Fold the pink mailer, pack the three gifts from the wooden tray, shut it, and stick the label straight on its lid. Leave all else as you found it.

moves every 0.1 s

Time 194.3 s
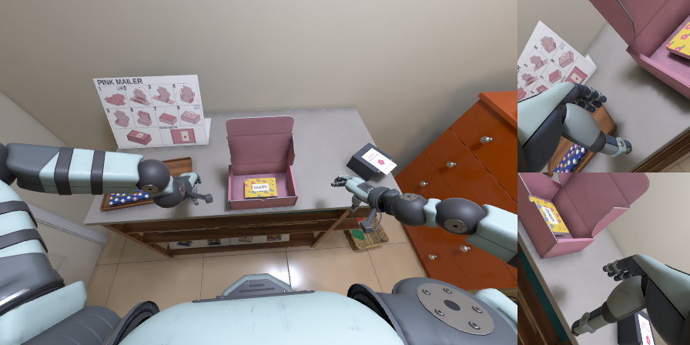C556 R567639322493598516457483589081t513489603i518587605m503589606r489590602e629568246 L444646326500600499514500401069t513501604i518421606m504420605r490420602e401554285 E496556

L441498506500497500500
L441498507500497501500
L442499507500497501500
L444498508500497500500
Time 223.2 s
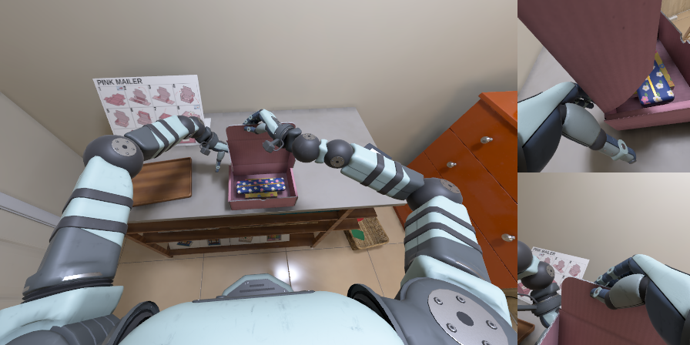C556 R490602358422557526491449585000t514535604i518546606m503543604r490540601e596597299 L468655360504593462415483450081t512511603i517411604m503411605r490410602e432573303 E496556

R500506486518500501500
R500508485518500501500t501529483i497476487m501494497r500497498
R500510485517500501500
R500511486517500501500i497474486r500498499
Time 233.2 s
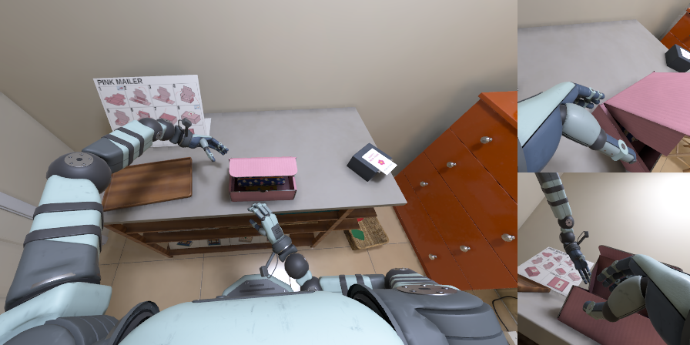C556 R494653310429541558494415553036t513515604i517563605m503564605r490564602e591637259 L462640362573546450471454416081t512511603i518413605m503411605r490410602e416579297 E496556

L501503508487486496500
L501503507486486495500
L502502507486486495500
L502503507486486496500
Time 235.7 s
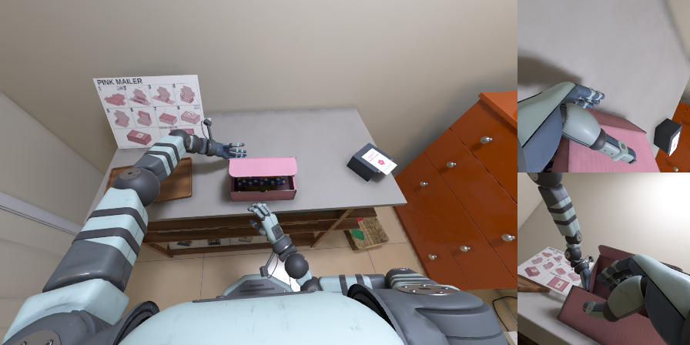C556 R494653310429541558494415553036t513515604i517563605m503564605r490564602e591637259 L482649378600500503502407463081t512511603i518413605m503411605r490410602e432596300 E496556

R500500499 L499498497
L500497497
hold
L500499498
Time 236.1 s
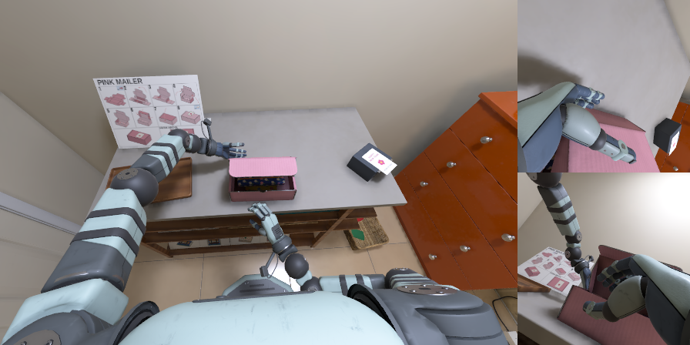C556 R494654310429541558494415553036t513515604i517563605m503564605r489564602e591637259 L482649377600500503502407463081t512511603i518413605m503411605r490410602e431596300 E496556

hold
hold
R502496501502500500500
R504492503506499501500
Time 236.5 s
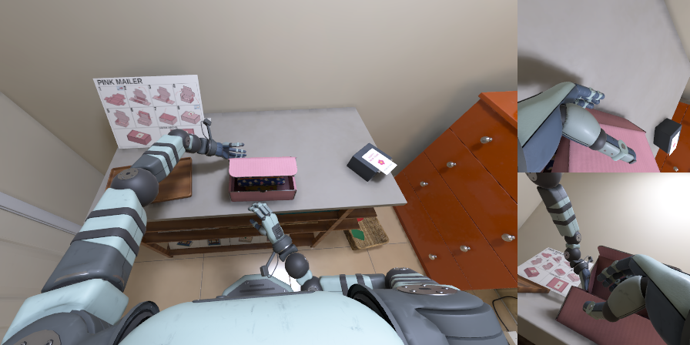C556 R495653310429539559494414551036t513515604i517563605m503564605r490564602e591637259 L482649377600500503502407463081t512511603i518413605m503411605r490410602e432596300 E496556

R507485506511498502500
R510480509514497502500
R512476511516497502500
R512475512517497502500
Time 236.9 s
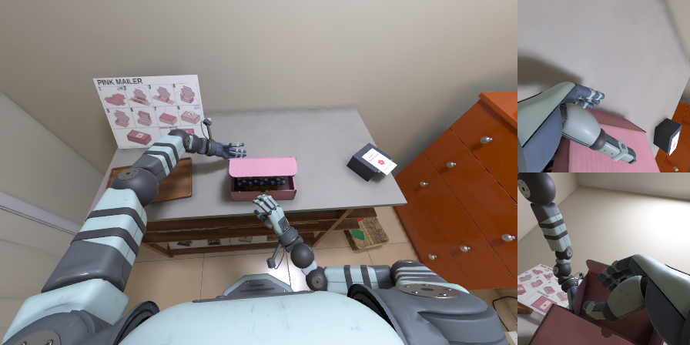C556 R499644314426525562496406532036t513515604i517563605m503564605r490564602e594634263 L482649377600500503502407463081t512511603i518413605m503411605r490410602e432596300 E496556

R511474512518497503500
R511473513518496503500e505492511
R509473514517497502500
R505472517514498502500
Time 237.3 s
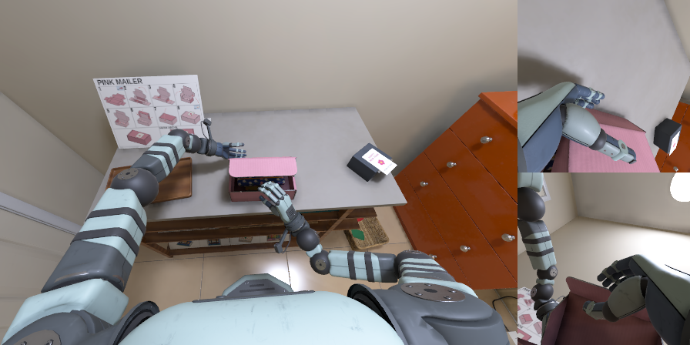C556 R502634320422508562499401511036t513515604i517563605m503564605r490564602e596630268 L482649377600500503502407463081t512511603i518413605m503411605r490410602e432596300 E496556

R496474519508498501500
R487479521503499500500
R481487520
R479495518
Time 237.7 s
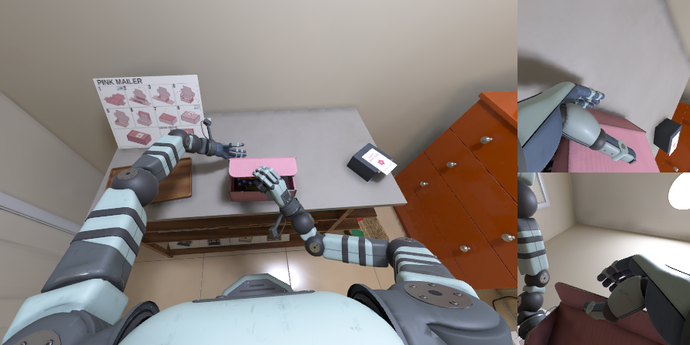C556 R497625329421503562499400504036t513515604i517563605m503564605r490564602e593629275 L482649377600500503502407463081t512511603i518413605m503411605r490410602e432596300 E496556

R484499512
R490500507
R496500502
hold
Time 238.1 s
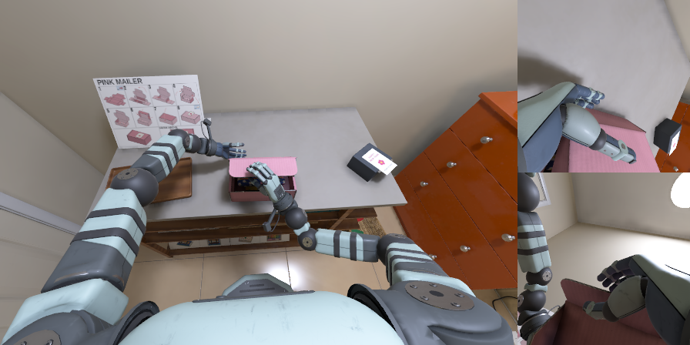C556 R493625332421503562499400504036t513515604i517563605m503564605r490564602e589630278 L482649377600500503502407463081t512511603i518413605m503411605r490410602e432596300 E496556

R500499499
Rt500503500i500497500m500497500r500497500
Rt500505500i500495500m500495500r500495500
hold
Rt500504500i500495500m500495500r500496500
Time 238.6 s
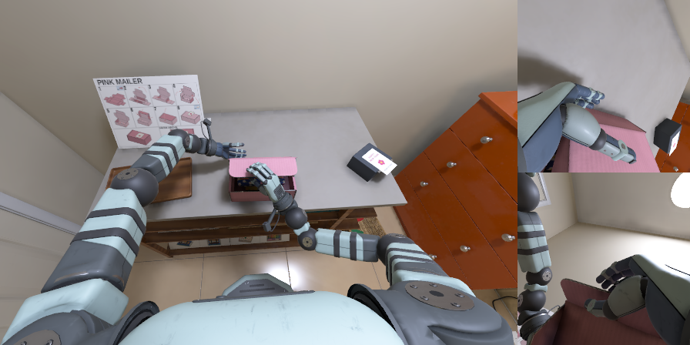C556 R493625332421503562499400504027t513519604i517559605m503559605r490559602e589630278 L482649377600500503502407463081t512511603i518413605m503411605r490410602e432596300 E496556

Rt500503500i500495500m500495500r500496500
Rt500503500i500495500m500495500r500496500
Rt500504500i500495500m500495500r500496500
Rt500504500i500495500m500495500r500496500
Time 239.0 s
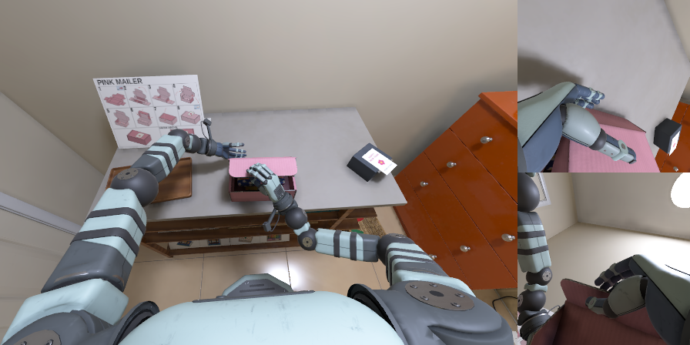C556 R493625332421503562499400504018t513523604i517553605m503553605r490555602e589630278 L482649377600500503502407463081t512511603i518413605m503411605r490410602e432596300 E496556

Rt500504500i500495500m500495500r500496500
Rt500504500i500495500m500495500r500496500
Rt500504500i500495500m500495500r500496500
Rt500504500i500495500m500495500r500496500
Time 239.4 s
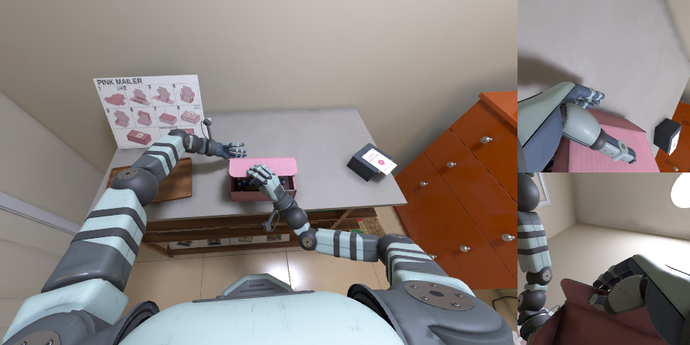C556 R493625332421503562499400504007t513527604i517547606m503547605r490550602e589630278 L482649377600500503502407463081t512511603i518413605m503411605r490410602e432596300 E496556

Rt499504500i500494500m500495500r500496500
Rt499504500i500495500m500495500r500495500
Rt500504500r500495500
Rt500502500m500499499r500495500
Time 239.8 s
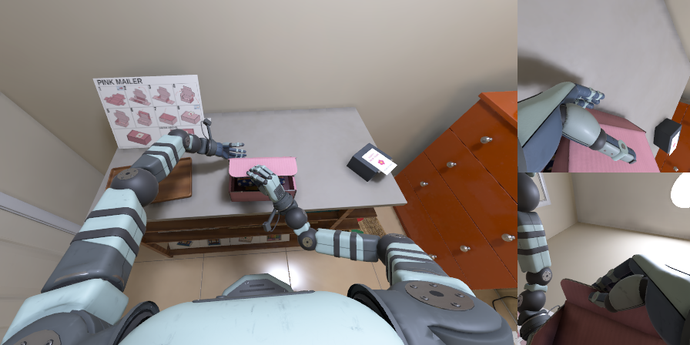C556 R493625332421503562499400504001t513530605i518543606m503543606r489544602e589630278 L482649377600500503502407463081t512511603i518413605m503411605r490410602e431596300 E496556

Rt501513495i499491496m500496497r500493500
Rt503525488i499485493m501493495
Rt505533481i498480489m501490494r501495497
Ri499481490m501491495r502493496
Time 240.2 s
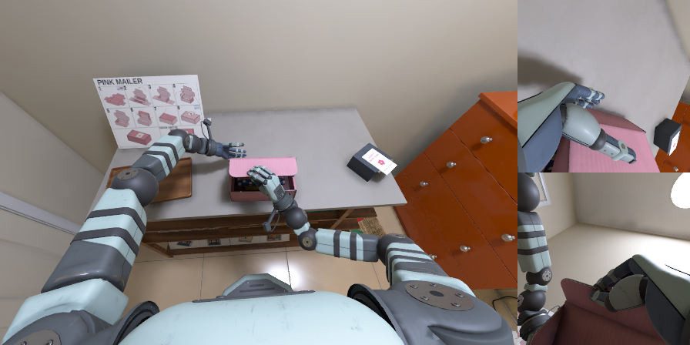C556 R493625332421503562499400504000t513532604i516542605m505542604r489542603e589630278 L482649377600500503502407463081t512511603i518413605m503411605r490410602e432596300 E496556

Rr502492496
Rr501494497
hold
Rt504531483m497490495
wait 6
Rt504531482r502493497
hold
hold
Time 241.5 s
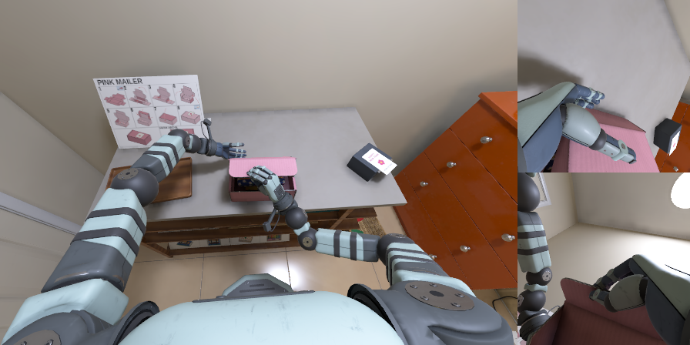C556 R493625332421503562499400503000t513532604i517542605m507542605r490542602e589630278 L482649377600500503502407463081t512511603i518413605m503411605r490410602e432596300 E496556

hold
R499497506
R499492515
R499485529499500501500e494496512
R498482539e491494516
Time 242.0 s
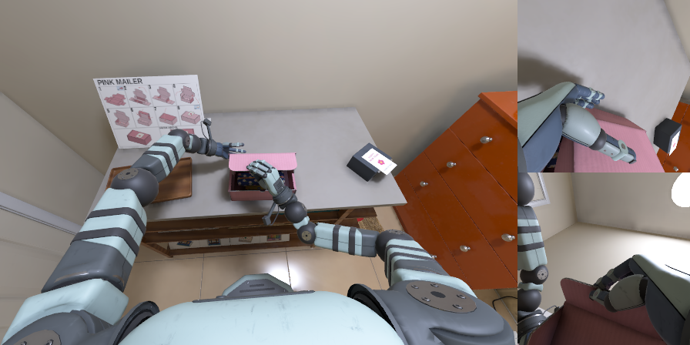C556 R493622338421502562500400504000t514532604i517542605m507542605r490542603e588629281 L481649377600500503502407463081t512511603i518413605m503411605r490410602e432596301 E496556

R498489538502500500500m497489494r501493496e486496517
R498498530506500500500e481500514
R498505518506500500500e482504507 Lr499500500
R499505509505500500500
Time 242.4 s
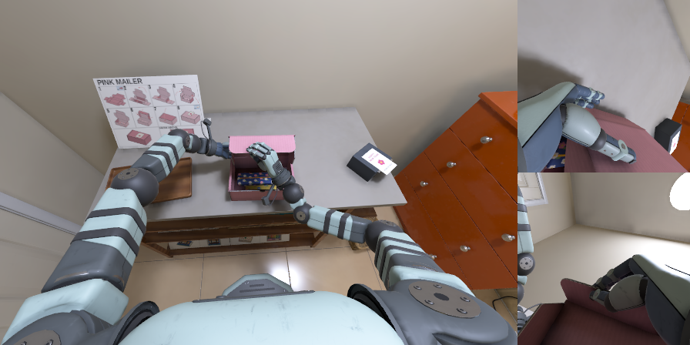C556 R492619351421498562500400497000t513532604i517541605m506542605r490543603e582628286 L482649377600501503502407463081t512511603i518413605m503411605r490410602e432596300 E496556

R499505503
hold
hold
Ri498482491m498489494r502491495
Rt503524488i499486493m498491495r501493496
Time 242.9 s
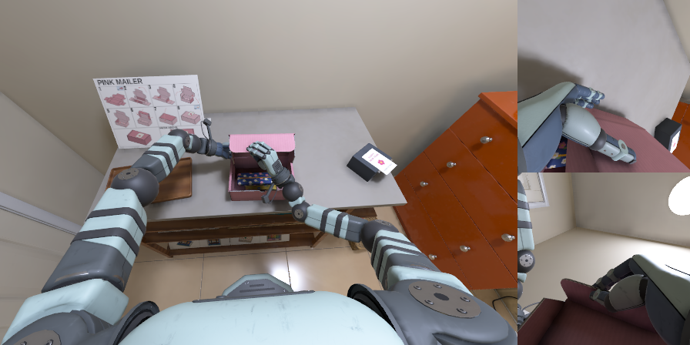C556 R492620352422496562500400494000t513532604i518541605m506542605r490543602e580628286 L482649377600501503502407463081t512511603i518413605m503411605r490410602e432596300 E496556

R499503498t501509497i500495498m499497499r500498499 L500499497502500501500
R499505496498500500500t500499500i499500500m501500500r499500500 L500499497503501501500
R499506496i500501500m503501500r500501500 L500499497504501501500r499501501
R498505496497500500500t501500500i500501500 L500499497504501501500
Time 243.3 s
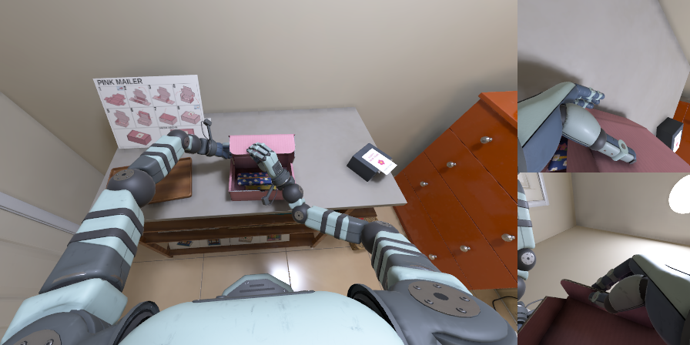C556 R492621351422497562500400496001t512530604i517543605m506544606r489546603e580629286 L482649377600502502503409458081t513511603i518413605m503411605r489410602e430596300 E496556

R498504496t501500500i500501500m500501500r501500500 L499499496504501501500
R498504495498500500500t501498500i500504500m501503500r500502500 L500499496503502501500
R499506494t500494499i500510499m500508499r500505500 L501499496503503502500
R499508493t500491500i500518500m499513499r500509499 L501499496502504502500
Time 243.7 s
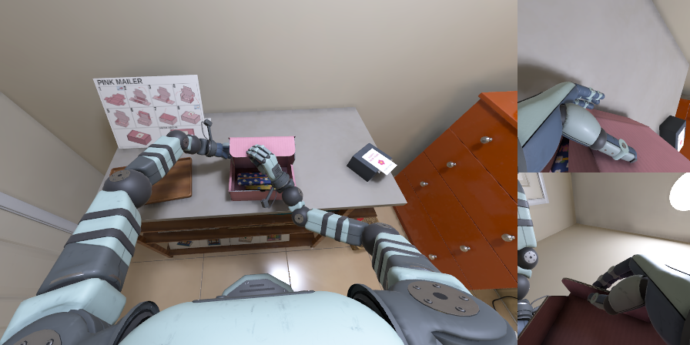C556 R492623350422498562500400498009t513527604i517548605m507549605r489551603e581629285 L482649376600504498503411454081t514510603i518413605m503411605r489410603e428596299 E496556

R500509491t500489500i500515500m498515499r500513498 L501499496502505503500t498500500
R500509491499500500500t500489500i500512500m499514499r501516497 L502498496502506503500r500500499
R500510489496501500500i500506500m498508500r501513497 L503498496503507504500
R500512487494501500500t500496500r501509498 L503499494504508505500
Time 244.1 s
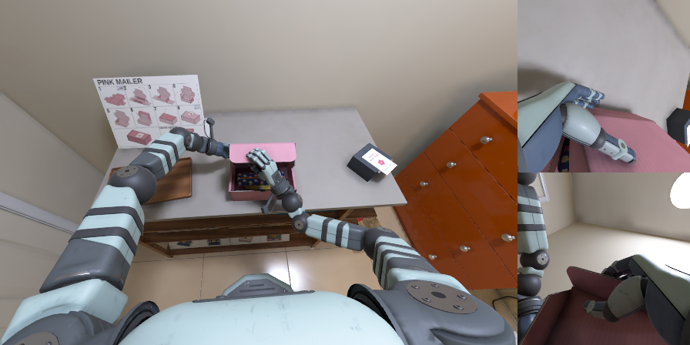C556 R492627346422501563500400501036t513515604i517563605m505565604r490568600e581631282 L483649374599509489503413451081t512511603i518412605m503411605r489411602e431594301 E496556

R500513485492501500500m498500501r500500501 L503498494505509506500r501499500
R500513485492502499500r499496502 L503499493505510506500t501500500
R500513486492502499500m499497500r499494502 L505499494505510506500
R500513488491502499500 L505499494505510507500
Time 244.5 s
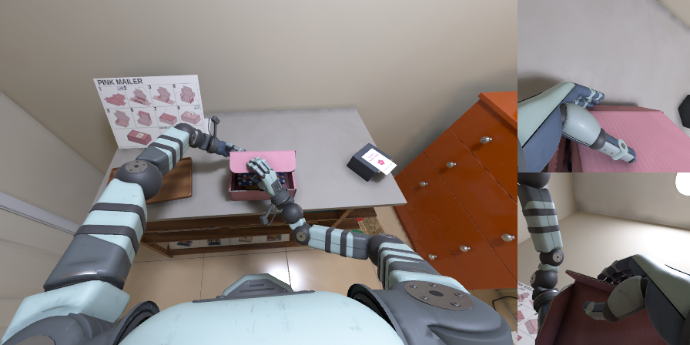C556 R492632340424509564499401512037t513515604i517564605m503565605r490568602e584632279 L484649373595519477503417445081t513510603i518412605m503411605r490409602e435591303 E496556

R499514488491502500500m500497500r499494500 L506499493506511508500
R499514489491502500500r499493500 L505500493507511508500
R499514490490502499500 L506500493507511508500r499502501
R500515491490502498500m500501500r499492500e503504489 L506500493507511509500r498503501
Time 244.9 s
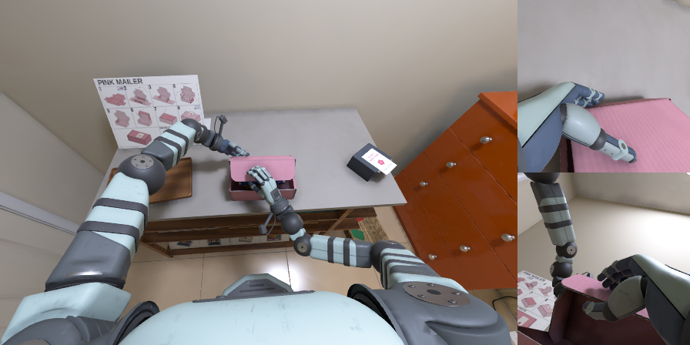C556 R492638336426518565498403525036t513515604i517564605m503563605r490567602e585634275 L485650371587534465504423437081t513510603i518412605m503411605r491407601e438588304 E496556

R500516492489502499500m500501500r499492499 L507501493508510509500r498504501
R499515494490502499500r499492499 L507501493507509508500
R499509497493501499500 L504501494504506505500r498506502
R499504500
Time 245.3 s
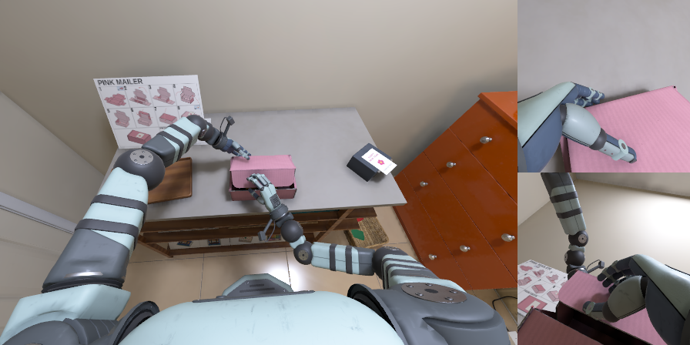C556 R492643333428526564498406535037t513514604i517564605m503564605r490560601e586635272 L487650369579546459505429429081t513510603i518412605m503411605r490407601e439584305 E496556

Lr498507502
Rr499500501 Lr498508502
Rr499502502 Lr498508503
Rr498503502 Lr498508503
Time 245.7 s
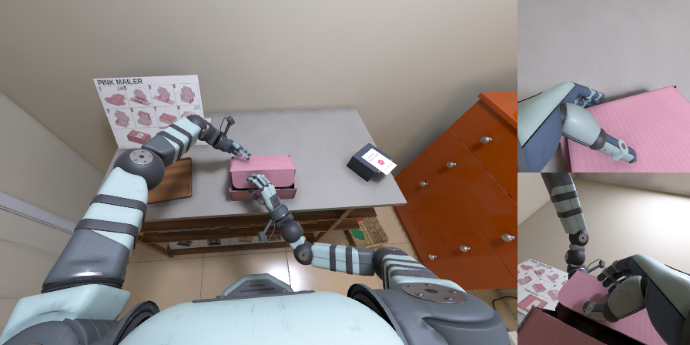C556 R492643333428526564498406535036t513515604i517564605m503564605r490559601e586635271 L487651369579546459505429429081t513511603i518412605m503411605r489407601e439584305 E496556

R499500503r498504502 Lr499509503
R499500504499500500500r498504501
Rr499504501 Lr499510503
R499501504498500500500
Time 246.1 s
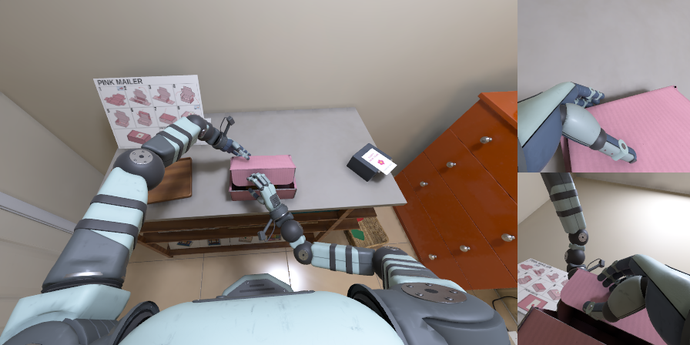C556 R492643333428526564498407536036t513515604i517564605m503564605r489563602e586635271 L487651369579546460505430429081t513511603i518412605m503411605r490408601e439584305 E496556

R499501505r499502501 Lr499511503
hold
R499500504499499500500
Lr499511503
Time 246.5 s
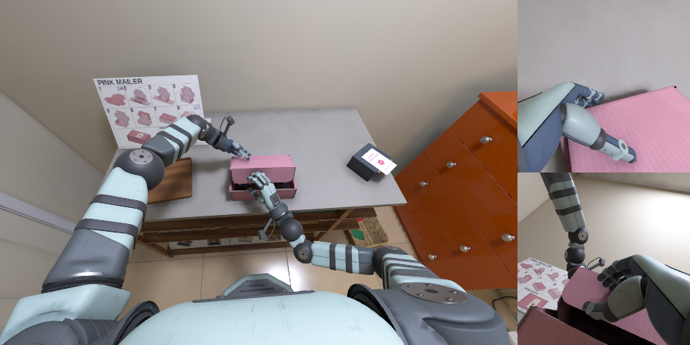C556 R492643334428527564498407537036t513515604i517564605m503564605r489566602e586635272 L487651369579546460505430429081t513511603i518412605m503411605r490408602e439584304 E496556

Lr499512503
Rr499499500
R499501502499500500500 L502501496499500500500
R499504500497500499500r499498500 L503501494501502502500
R499507499494501499500 L504501493503504504500r498512502
